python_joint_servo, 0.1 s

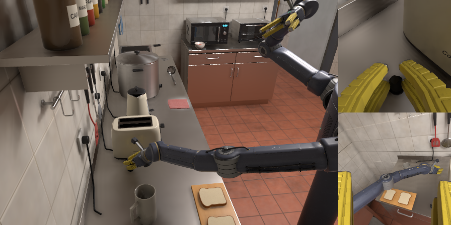R joints 105 38 -26 124 -113 103 36, 381 -105 690, 50 80 -32, 69 -60 -40, 110. L joints 76 14 -94 32 80 -29 -152, 967 204 40, 76 -14 -64, -18 -98 0, 15. Camera 409 1119 945, 30 -82 -50, -94 -34 0
right.servo_j([1.834, 0.663, -0.451, 2.158, -1.974, 1.794, 0.620])
right.gripper.move(0.110)
left.servo_j([1.321, 0.242, -1.632, 0.561, 1.390, -0.510, -2.661])
left.gripper.move(0.015)

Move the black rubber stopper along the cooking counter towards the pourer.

right.servo_j([1.822, 0.664, -0.452, 2.163, -1.969, 1.788, 0.608])
left.servo_j([1.328, 0.252, -1.639, 0.585, 1.373, -0.517, -2.629])
left.gripper.move(0.011)
